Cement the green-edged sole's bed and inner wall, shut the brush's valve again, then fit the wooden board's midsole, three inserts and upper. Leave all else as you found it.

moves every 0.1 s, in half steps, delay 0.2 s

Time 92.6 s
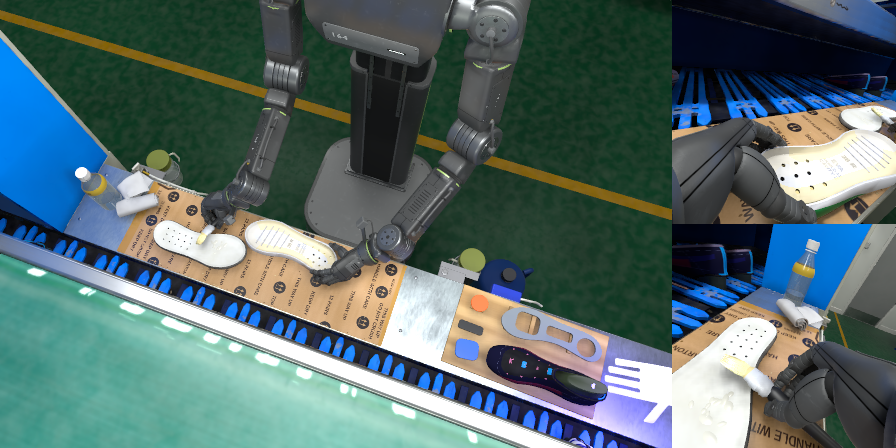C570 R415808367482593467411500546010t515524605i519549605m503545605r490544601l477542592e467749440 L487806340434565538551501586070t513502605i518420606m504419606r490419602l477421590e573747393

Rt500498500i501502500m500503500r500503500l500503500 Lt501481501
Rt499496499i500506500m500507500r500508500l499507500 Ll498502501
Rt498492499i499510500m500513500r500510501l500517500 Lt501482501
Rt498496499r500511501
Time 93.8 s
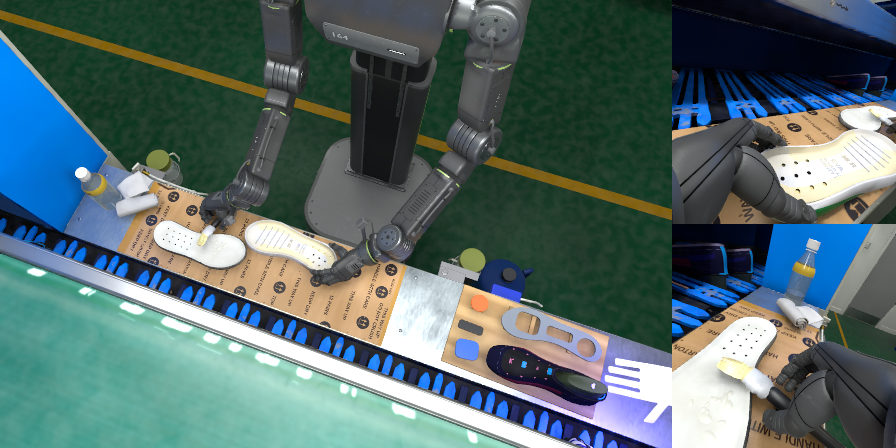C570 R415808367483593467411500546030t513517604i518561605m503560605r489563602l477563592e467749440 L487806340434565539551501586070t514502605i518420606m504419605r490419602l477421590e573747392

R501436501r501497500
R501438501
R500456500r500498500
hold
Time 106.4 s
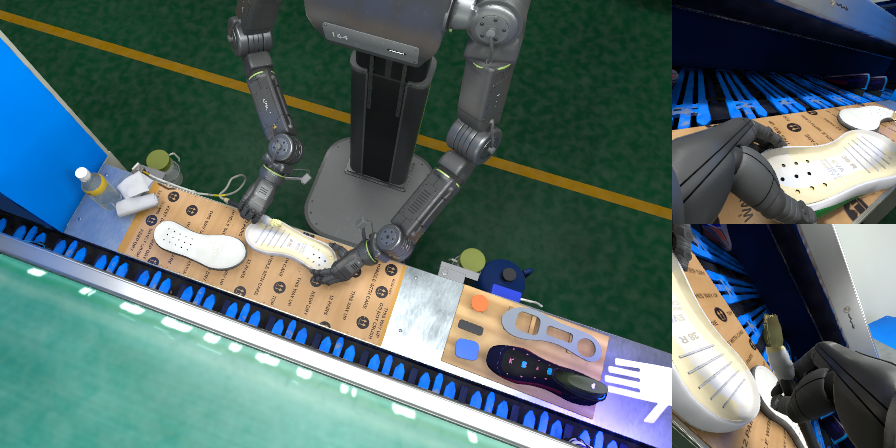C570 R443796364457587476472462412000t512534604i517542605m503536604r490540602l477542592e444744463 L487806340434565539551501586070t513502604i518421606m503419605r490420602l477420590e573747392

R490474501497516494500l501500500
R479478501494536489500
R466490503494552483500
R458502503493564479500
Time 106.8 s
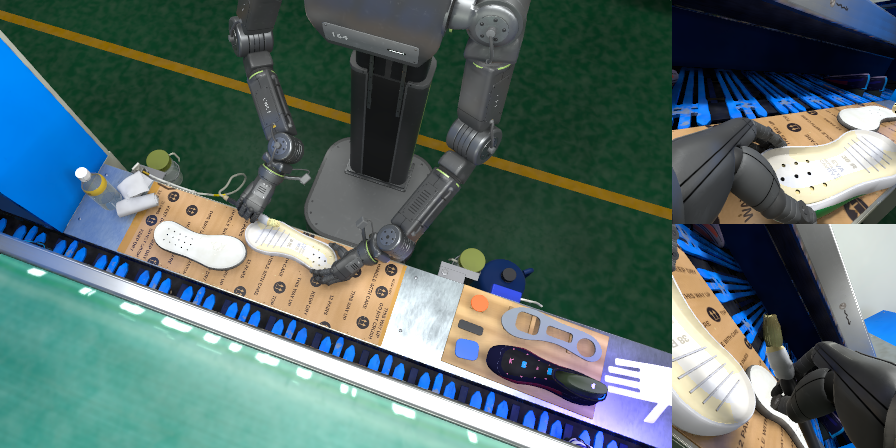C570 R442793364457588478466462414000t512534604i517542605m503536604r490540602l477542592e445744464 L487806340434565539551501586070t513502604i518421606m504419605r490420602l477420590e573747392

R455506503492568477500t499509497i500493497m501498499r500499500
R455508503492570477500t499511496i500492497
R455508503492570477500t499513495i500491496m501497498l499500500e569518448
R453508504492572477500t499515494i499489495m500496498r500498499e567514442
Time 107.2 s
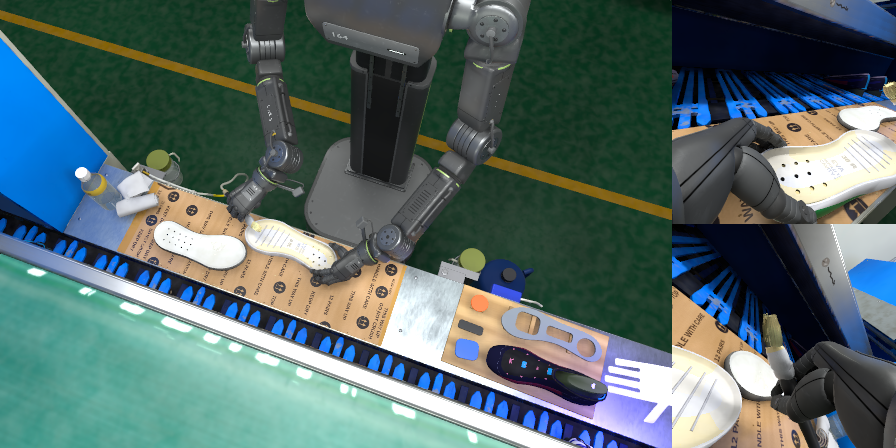C570 R435794364462592488434465434000t512534604i517542605m504536604r490540602l477542592e453747460 L487806340434565539551501586070t513502604i518421606m504419605r490420602l477420590e573747392

R453508504492572477500t499516493i499489495l500499500
R452508506492572477500t500517492i499488494m500495497
R450508504492570477500m501496497l501498499e540500424
R450506504493570479500t500516493r501499500e544496417
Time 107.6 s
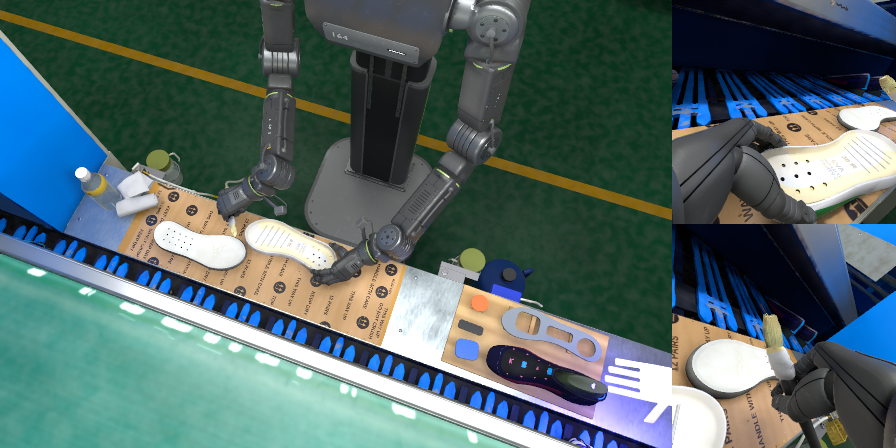C570 R427795365472596497409473468000t512535603i518541605m503536604r489538601l477542592e463749451 L487806340434564539551501586070t513502604i518421606m504419605r490420602l477420590e573747392

R453510504493570479500i497490495e548490410
R459526504493564479500e534486412 Lt501485501i500508500r499502500l497501501
R467544504493554482500
R479554504496536487500i501490496e487490450
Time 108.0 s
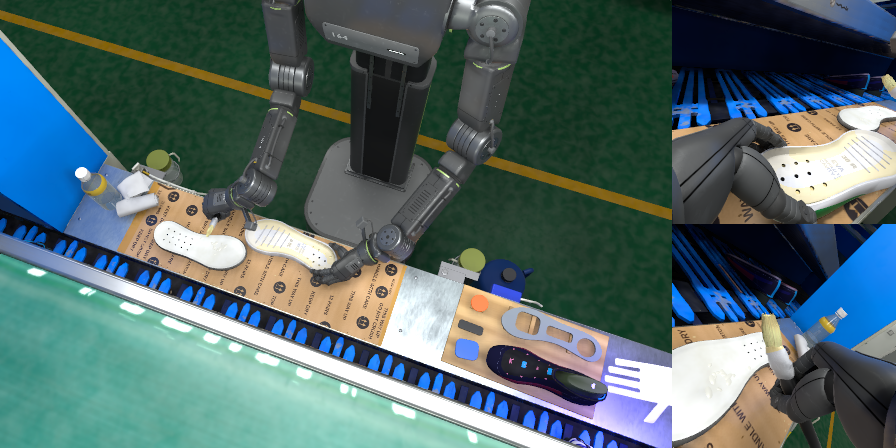C570 R419797366485599501401485507000t513535603i517541604m505536604r490538601l477541591e470749438 L487806340434565539551501586070t513502604i518421606m504419605r490420602l477420590e573747393

R489552503l501500500e473494473 Lt500487501i500507501
R494544503e469498489 Lt500489501i500506501m500503500
R499536504500502500500t499512495i497492496m499496498e475500494 Lt500491501i500505501
R500522503t499504499i497498499m499499499l500499500e483500497
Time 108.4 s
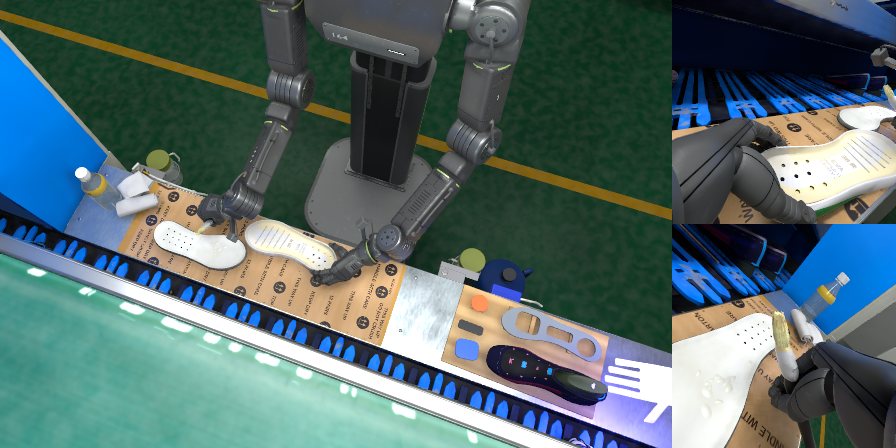C570 R416806366492600501404492527000t513536603i521540604m505537605r490538601l477541591e470747429 L487806340434565539551501586070t513502604i518420605m504419605r489420602l477421590e573747392

Rt500499500i499502500m500501500r500501500l499500500
Rt500499500i500502500m501502500r500502500l500501500 Lt500488501i500506501
Rt500498500i500502500m501502500r500503500l500502500 Lt500487501
Rt499497500i500502500m501503500r500503500l500503500 Li500507501
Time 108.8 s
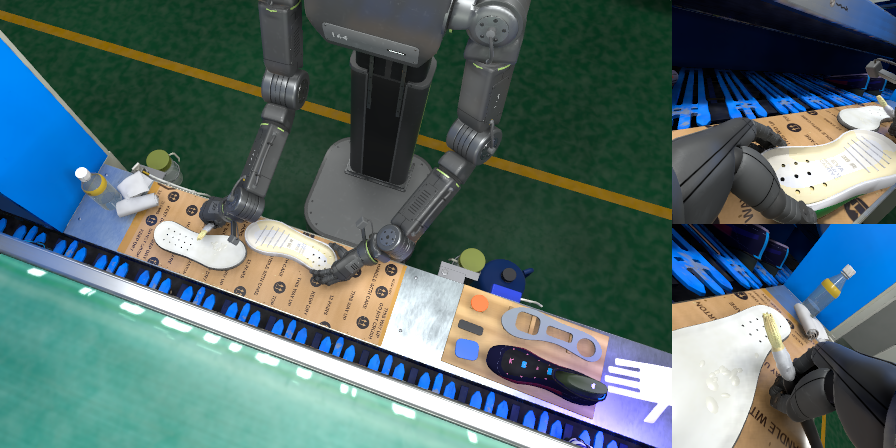C570 R416810366492600502404492528000t514535604i520542605m505537605r490538601l477541591e467747428 L487806340434565539551501586070t513503604i518420606m504419605r489420602l477421590e573747392

Rt498492500i500506500m501510501r500508500l499507500 Lt500486501m500504500
Rt498484501i499513500m501517502r500517501l499515500
Rt498478500i499516500m500519501r499518501l500517500 Lr501503501
Rt499479500m498513500l501512500
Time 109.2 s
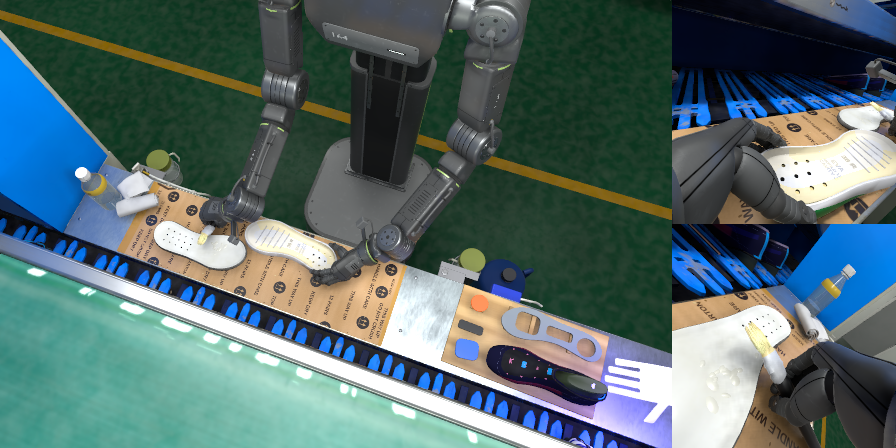C570 R416810366492600501404492527003t514530603i520547605m506544605r490544601l476547591e467747429 L487806340434565539551501586070t513502604i518420606m504419605r489420602l477421590e573747393

Rt499483499i499505500r499506500l501507500
Rt499489500m498502500 Lr500501500
Rr500501500
Rt500497501m499501500
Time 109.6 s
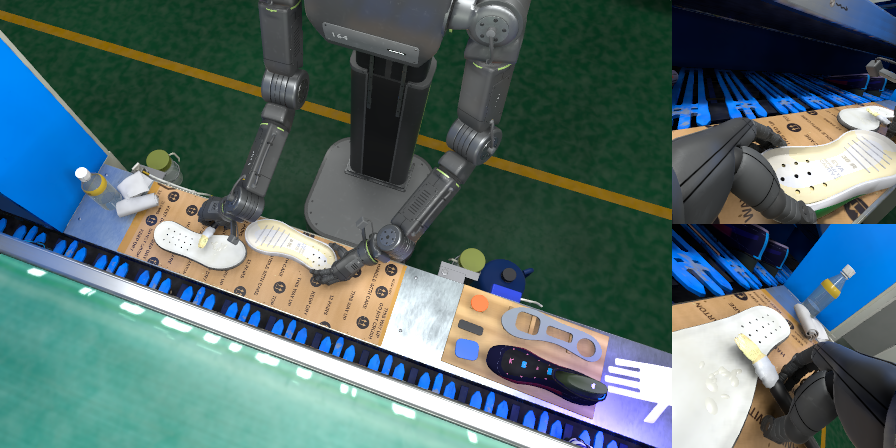C570 R416809366492600501404492528038t512510603i518561605m505560605r489560602l477562592e467747429 L487806340434565539551501586070t513502604i518420606m504419605r490420602l476421590e573747392

R501502501t500499501
Rt500500501
Rt500501501
Rt500502501
Rt500503501
Rt501504500
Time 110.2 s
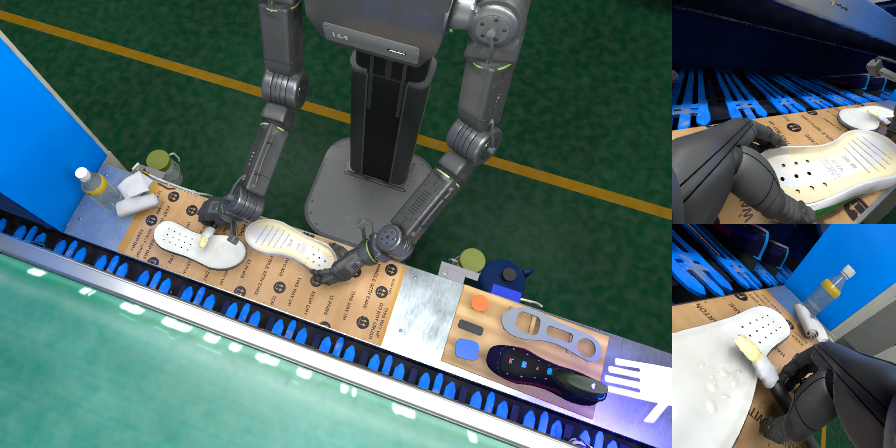C570 R416809366492600501404492527039t512510605i518561605m503561605r489561602l477563592e467747429 L487806340434565539551501586070t513502604i518420606m504419605r490419602l477421590e573747392

Rt501505500
Rt501506500
Rt501506500
Rt501507499
Rt501507499
Rt501507499
hold
R499496501
R499488501
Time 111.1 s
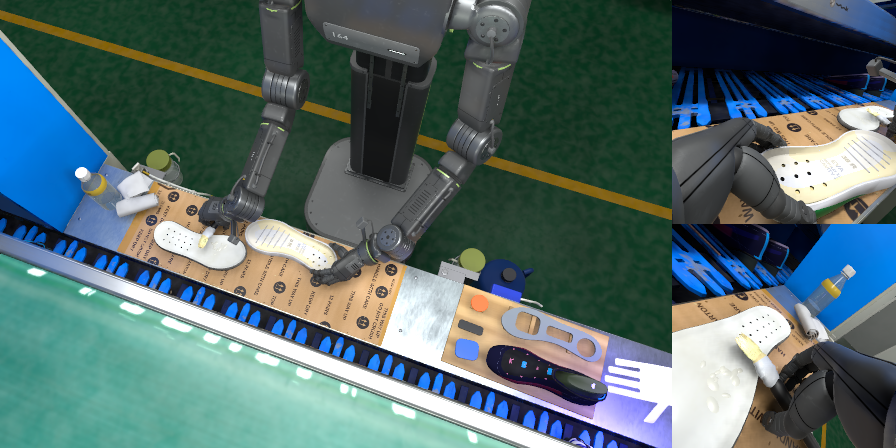C570 R416809366492600501404492527032t513516604i518561605m503561605r489561602l477563592e467747429 L487806340434564539551501586070t513502604i518420606m504419605r490419602l477421590e573747392

R500470500t500501500e516500499
R500454500t500499501e534500494
R501444501e545498492
R500446503e545496489
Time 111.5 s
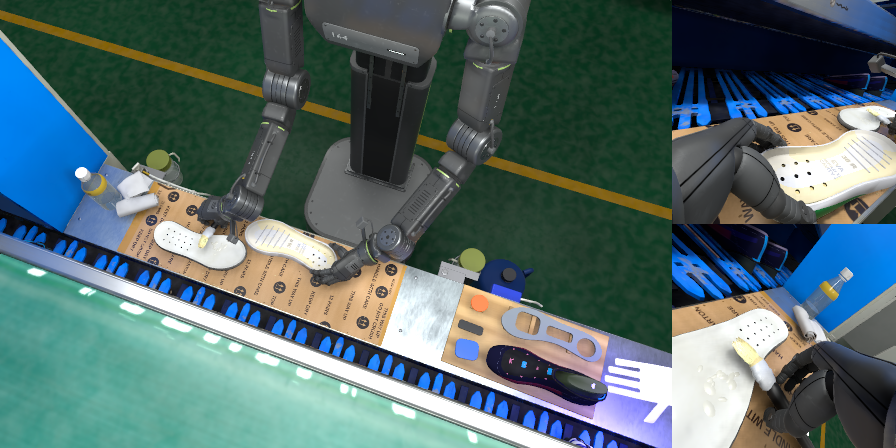C570 R416807366492600501404492527029t513519604i518561605m503561605r489561602l477563592e467747429 L487806340434565538551501586070t513502604i518420606m504419605r490419602l477421591e573747393

R500462503e533496490
Lt501487501r499502500
hold
hold
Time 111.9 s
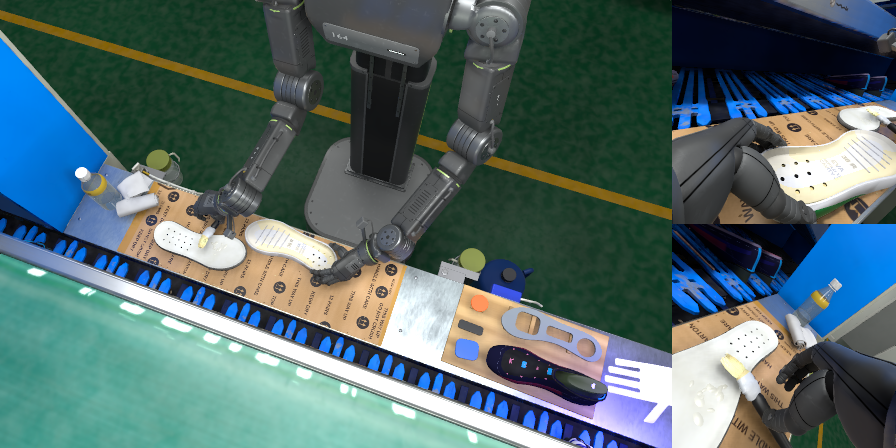C570 R416799366492600501404492527030t513518605i518561605m503561605r489561602l477563592e474747428 L487806340434565539551501586070t513502604i518420606m504419605r490419602l477421591e573747393

hold
R500504503484504504500e491506523
R500508503466506508500e483512551
R500514506445510513500e472516582
R500518506433510515500e463516596
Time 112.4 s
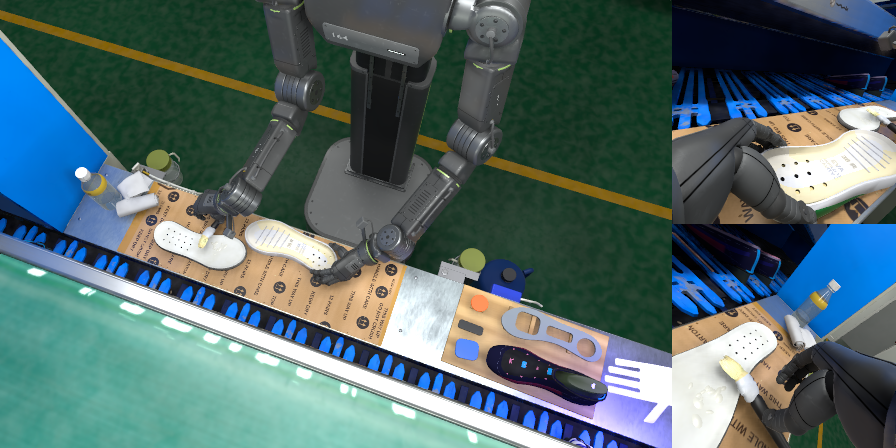C570 R416798366491600500404492528030t513518605i518561605m503561605r489561602l477563592e475747428 L487806340434565539551501586070t513502604i518420606m504419605r489420602l477421591e573747393

R503526506435510514500e462510586
R501532504446508511500e463506565
R503536503465504507500e463500537
R501538501t499504500i500498500m500497500r500497500l500497500e463500517
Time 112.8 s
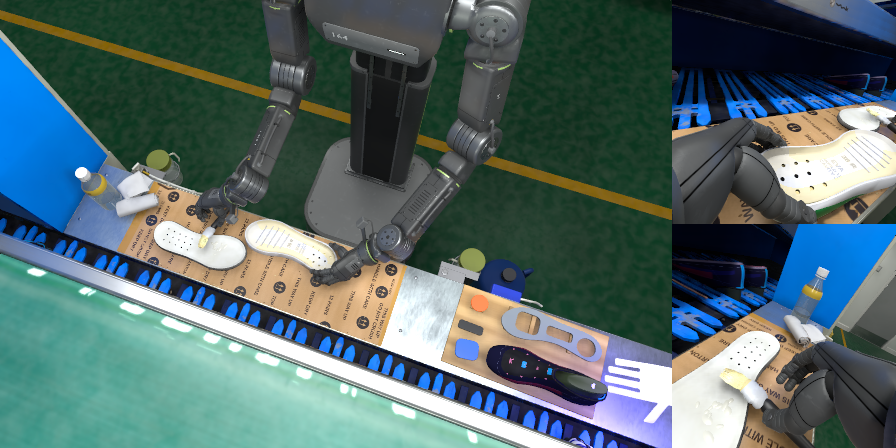C570 R415801365482593468407494536030t513518605i518561605m503561605r489561602l477563592e470749442 L487806340434565539551501586070t513502604i518420606m504419605r489420602l476421590e573747393

R501528501t499506500i500496500m500495500r500495500l500495500e472498506
R500516503t500506500m500495500r500495500l500495500
R501504501499500499500t500506500i500496501m500495500r500495500l500495500
Rt500506500i500496501m500495500r500495500l500495500
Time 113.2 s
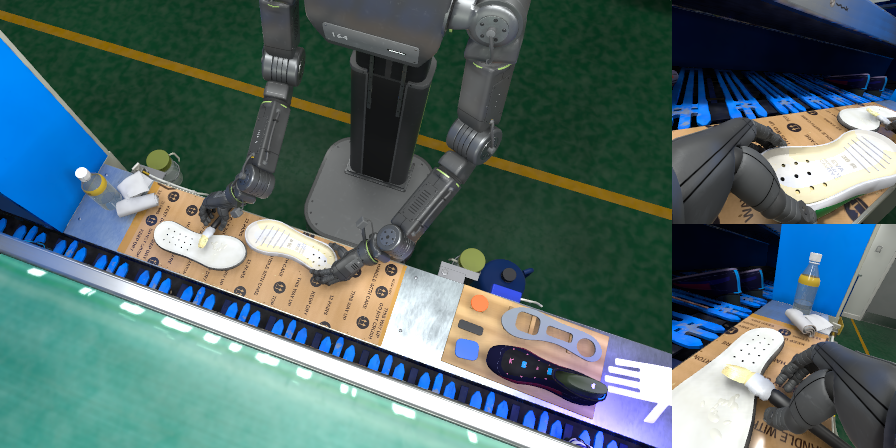C570 R415807365479587455408497538025t512521605i518559605m503558605r489558602l477560592e464750446 L487806340434565539551501586070t513502604i518420606m504419605r489420602l477421591e573747392

Rt500505500i500495500m500495500r500495500l500495500
Rt500501499i500498499m500494499r500495500l500495500
Rm500494500r500495500l501495500
Rt500504499i500497499m500499500r500495500l501495500
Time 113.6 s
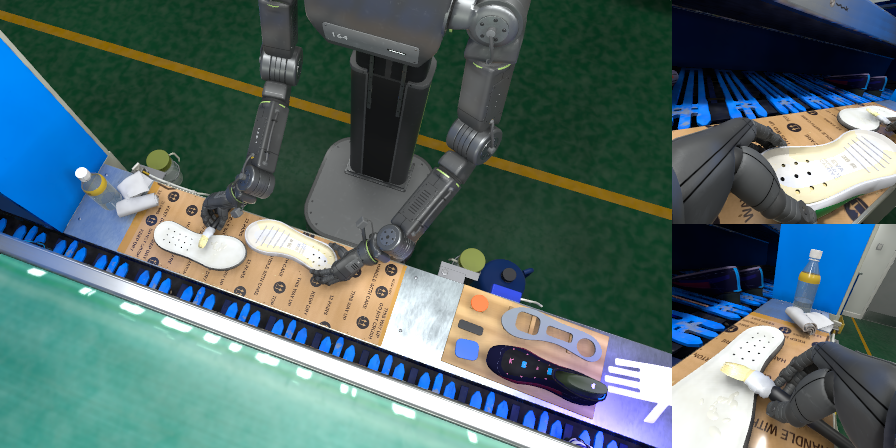C570 R415808365479587455408498538014t513527605i518555606m503552606r489552602l476554592e463749447 L487806340434565538551501586070t513502604i518420606m504419605r489420602l477421590e573747392

Rt501510498i499495499m500500499r500498500 Li500508501r501502500
Rt501514497i499494499m500499499
Rt501512497m500498499
Rt500510497i500493498m500497498
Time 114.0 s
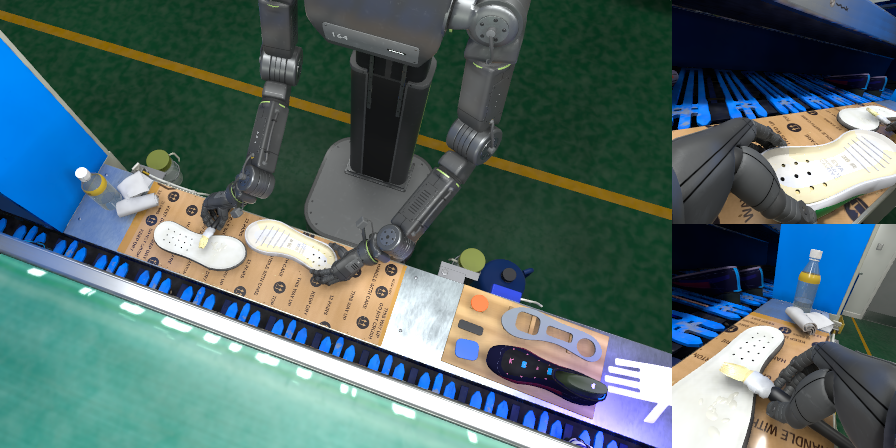C570 R415808365479587455408498538012t513527605i518553605m503550606r489547602l477548592e463749447 L487806340434565538551501586070t513502604i518420606m504419605r489420602l477421590e573747392

Rm500496498
hold
hold
Rt501516494i500491497m501496498r500499500
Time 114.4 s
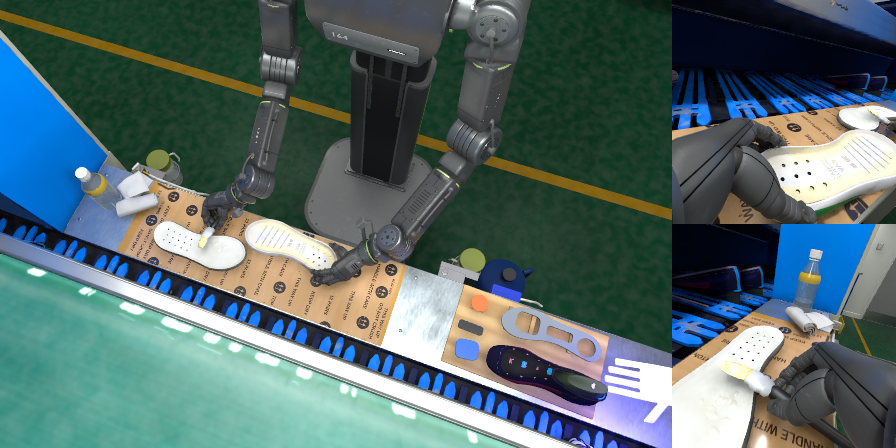C570 R415808365479587455408498538011t513528605i518553605m503551605r489547602l477547592e464749447 L487806340434565538551501586070t513502604i518420606m504419605r490420602l477421590e573747392

R499498501t502522491i499487496m501494497r500498499
R499486501t501522491
R500470503i499486495
R501446501m500493497
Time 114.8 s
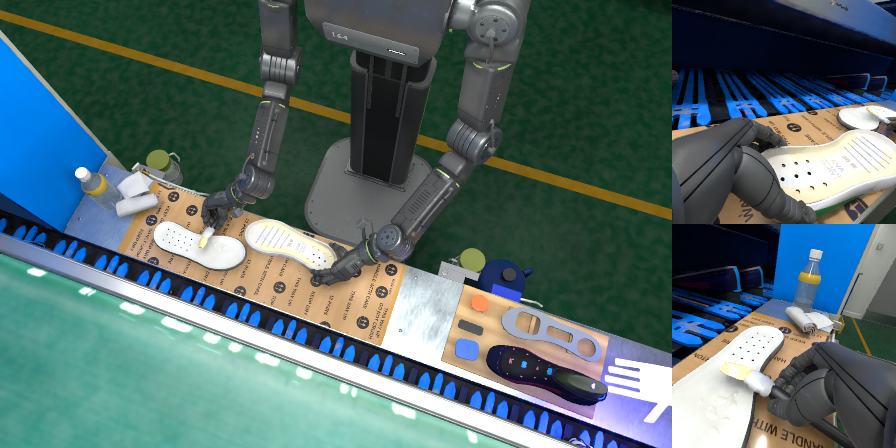C570 R415807365479587455408498538010t513529604i518553605m504550605r489547602l477547592e463749447 L487806340434565538551501586070t513502604i518420606m504419605r490420602l477421590e573747392

R504430501503496503500
R514432497511480511500
R524444496521462518500
R531462494528450526500e470496530
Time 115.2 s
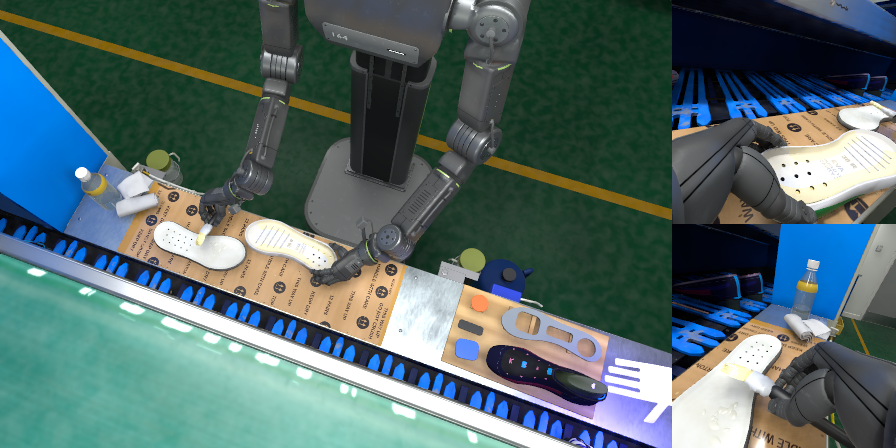C570 R415800365479587455407497538010t513529604i517553605m503550605r489547602l477547592e464749449 L487806340434565538551501586070t513502604i518420606m504419605r490420602l477421591e573747392

R535476493531444528500
R535486493532442530500
R537492494532440530500
R537492494532440530500
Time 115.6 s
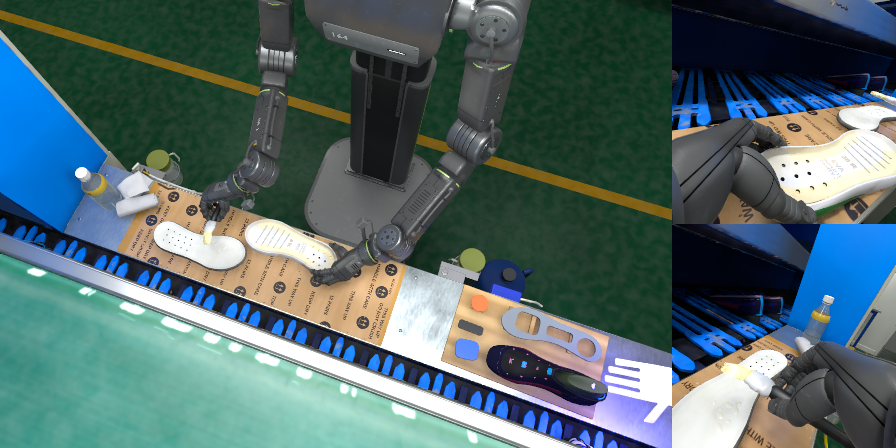C570 R420793364478590462403482513010t513529604i517553605m503550605r489547602l477547592e460749453 L487806340434565538551501586070t513502604i518420606m504419605r490420602l477421591e573747392

R537492494532440530500
R537492494532442530500
R540492494534442528500e453488513
R540492494534442528500
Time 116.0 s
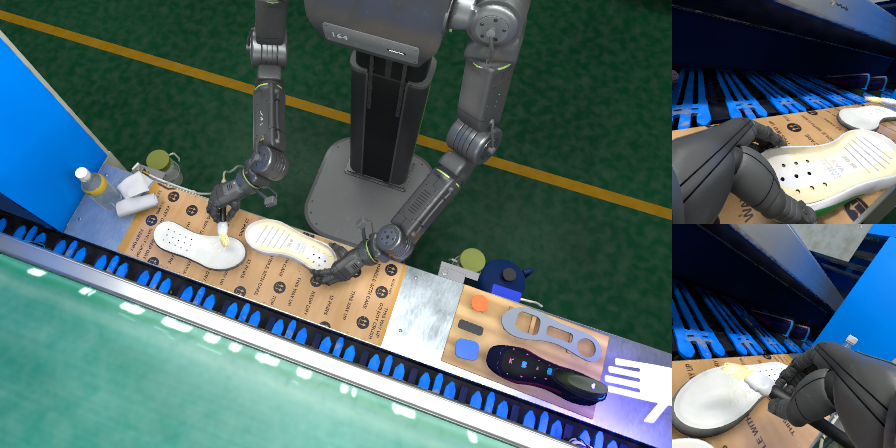C570 R426792363474592472409466475010t513529604i517553605m503550605r489547602l477547592e455748457 L487806340434565538551501586070t513502604i518420606m504419605r490420602l477421590e573747392

R538492496534440528500
R537490494532440530500
R537492494532440530500
R537492494532442530500
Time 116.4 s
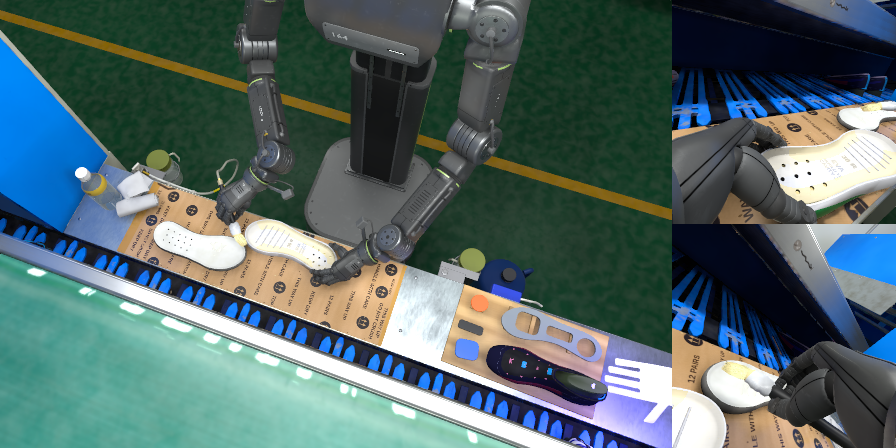C570 R432790362466592480430461440010t513529604i517553605m503550605r489547602l477547592e447746459 L487806340434565538551501586070t513502604i518420606m504419605r490420602l477421591e573747392

R535492496531444528500
R531492497527452524500
R524494499521462518500
R516496499514476511500e475490491
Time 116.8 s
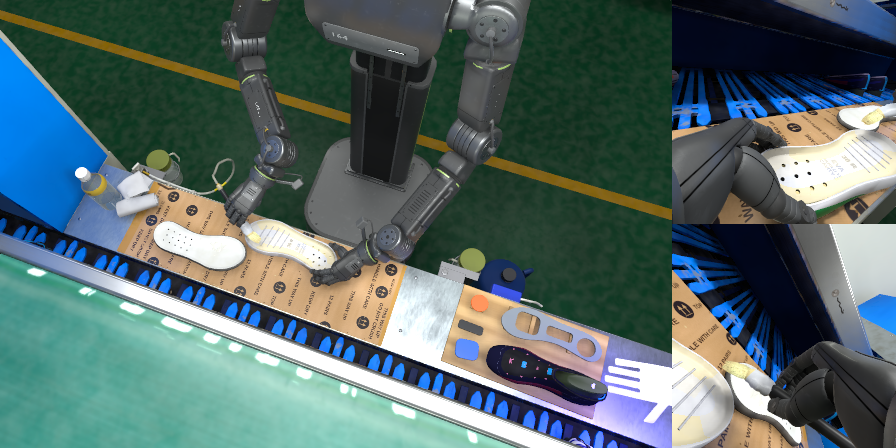C570 R437789362457589484461465415010t513529604i517553605m503550605r489546602l477547592e440743459 L487806340434565538551501586070t513502604i518420606m504419605r490420602l477421591e573747392

Rt499521492m500495498
hold
hold
hold
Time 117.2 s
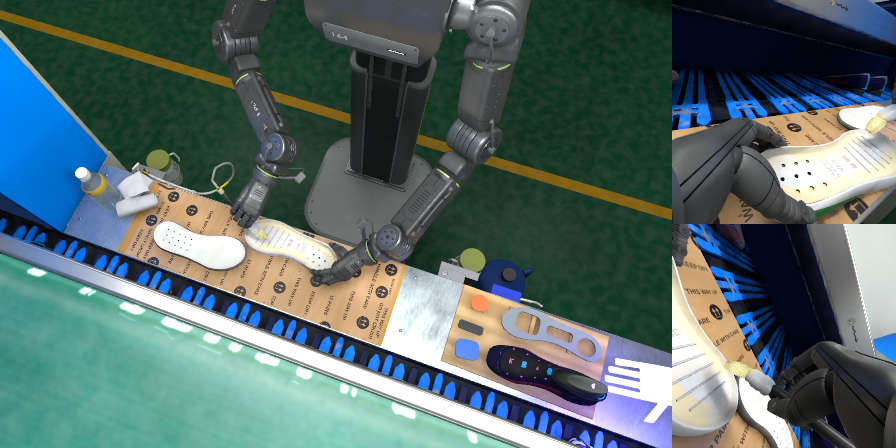C570 R440788361452586484479471406010t514529604i517553605m503550605r489546602l477547592e436741458 L487806340434565538551501586070t513502604i518420606m504419605r490420602l477421591e573747392

R482506513504498501500
R465512524508494506500
R453516532511494506500
R453516532511494506500
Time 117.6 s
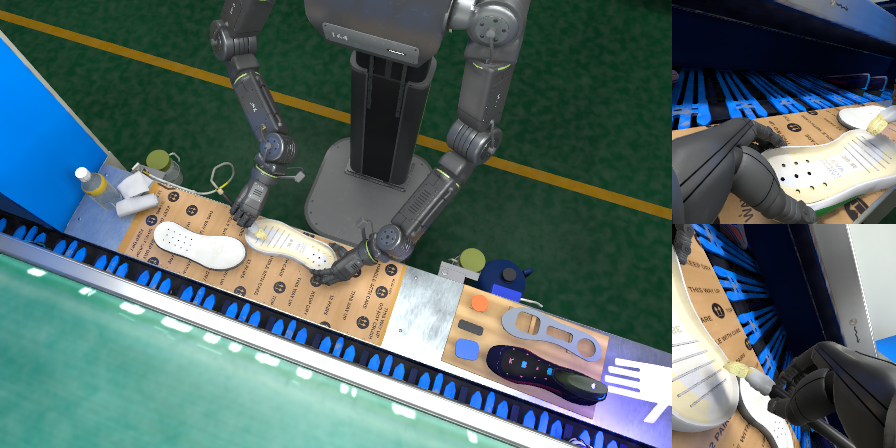C570 R439789362452586485480473406010t513529605i517553605m503550605r489546602l477547592e435741458 L487806340434565538551501586070t513502604i518420606m504419605r490420602l477421591e573747392

R467520524
R483522514
R491522508501498501500
R493518507t498520491i500485494m501494497
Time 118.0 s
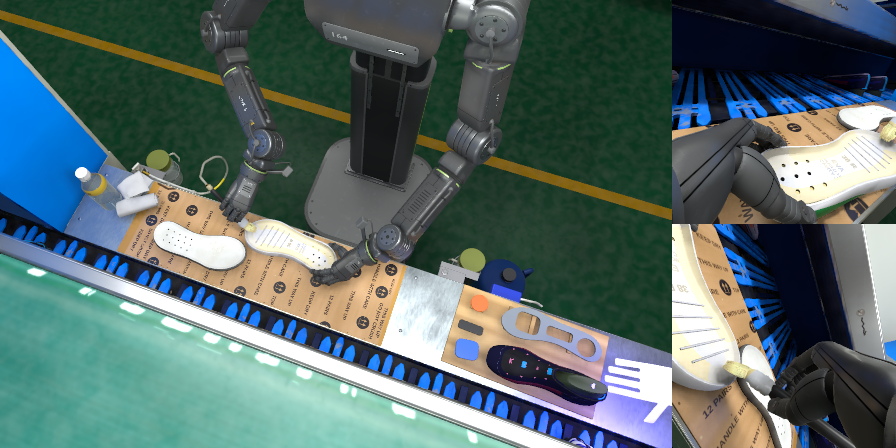C570 R432792367450586488484477404010t513529605i517553605m503550605r489546602l477547592e430738461 L487806340434565538551501586070t513502604i518420606m504419605r490420602l477421590e573747392

R487510501501500501500
R480504494500502500500
R480500483
R485498476500502500500
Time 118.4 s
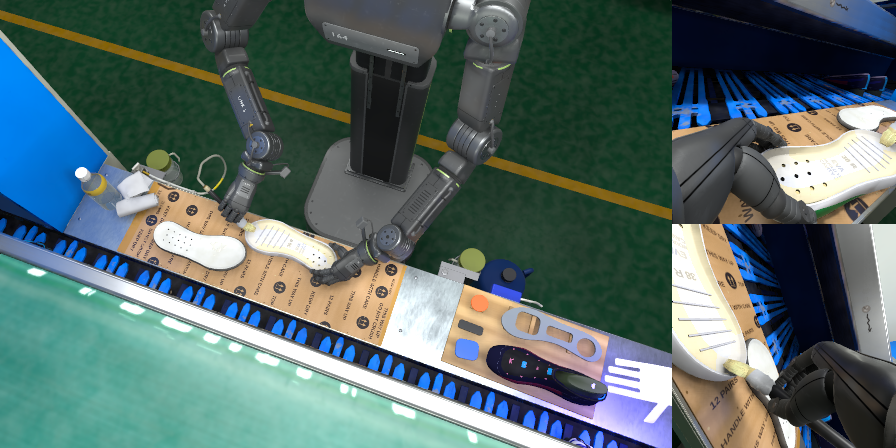C570 R430795367449586489484478404010t513529604i518553605m504550605r489547602l477547592e430738462 L487806340434565538551501586070t513502604i518420606m504419605r490420602l477421590e573747392

R492498472501502501500
R499498470i499487496 Lr499503501l497499500
R503498469500504500500
R509498472 Lr500502500
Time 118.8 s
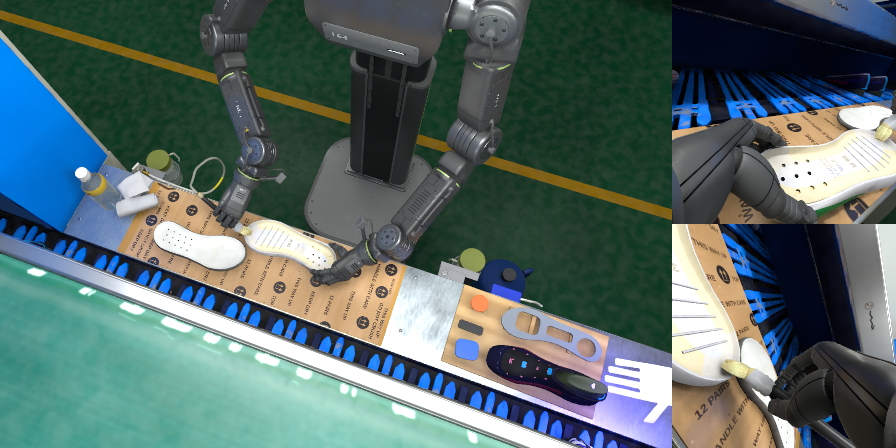C570 R428795363449586490483478404010t513529604i518552605m504550605r489547602l477548592e430738459 L487806340434565538551501586070t514502604i518420606m504419605r490420602l477421590e573747393

R513500473499504499500e511508472 Lr500501500
R517500475496502499500
R521500479496502499500
R524500482497502497500
